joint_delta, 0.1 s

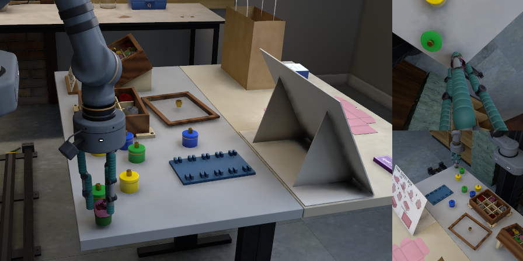R joints 92 -61 37 123 -6 23 -122, 323 -325 858, 1 -1 -100, 100 -8 1, 38. Torso joints 773. Base. Camera 231 -1197 1435, 28 86 -42, 96 -29 5

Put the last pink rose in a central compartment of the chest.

R489513441501484567478498
